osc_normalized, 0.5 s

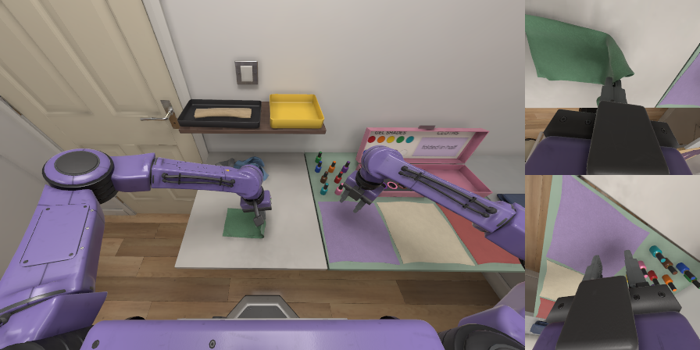R 447 -311 143, 0 0 -100, 77 64 0, 43. L 429 1 90, 0 -19 -98, 0 -98 19, 3. Base. Head 0 50. Camera 127 -1 679, 64 0 -77, 0 -100 0

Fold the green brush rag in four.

[0.000, 0.000, 0.000, 0.000, 0.000, 0.000, 0.09, 0.018, 0.223, 0.022, -0.343, -0.019, -0.027, 0.92, 0.000, 0.000, 0.000, 0.000, 0.000]
